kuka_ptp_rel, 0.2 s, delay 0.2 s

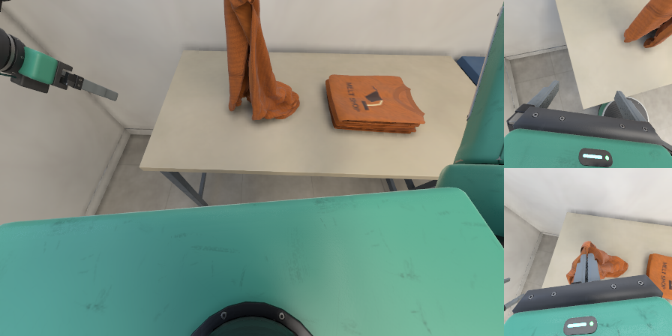R joints 120 21 -79 85 -95 89 -129, 648 -24 515, 62 16 -77, 26 -97 1, 2. L joints 104 82 -85 125 95 -74 14, 507 354 266, 43 -26 -86, -50 -86 0, 110. Torso joints 574. Base. Head -5 63. Camera 117 -3 544, 45 -4 -89, -8 -100 0

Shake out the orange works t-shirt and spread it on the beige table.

R: PTP_REL {A1 -0.03, A2 -0.08, A3 -0.03, A4 -0.10, A5 -0.04, A6 -0.04, A7 -0.03}
R: GRIP(0.0)
